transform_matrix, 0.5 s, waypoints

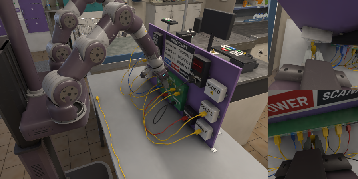R 577 -36 1021, 42 0 -91, -1 -100 0, 16. L 580 296 1151, 42 0 -91, -1 -100 0, 16. Base. Camera 109 -747 1537, 31 78 -55, 93 -37 0
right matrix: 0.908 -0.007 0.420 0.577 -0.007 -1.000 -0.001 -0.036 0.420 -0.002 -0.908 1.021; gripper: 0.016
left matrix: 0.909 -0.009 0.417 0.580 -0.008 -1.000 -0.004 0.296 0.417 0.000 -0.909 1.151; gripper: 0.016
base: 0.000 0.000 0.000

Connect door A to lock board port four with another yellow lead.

right matrix: 0.908 -0.006 0.420 0.589 -0.006 -1.000 -0.001 -0.037 0.420 -0.002 -0.908 1.021; gripper: 0.000
left matrix: 0.908 -0.009 0.418 0.593 -0.009 -1.000 -0.003 0.296 0.418 -0.001 -0.908 1.152; gripper: 0.000
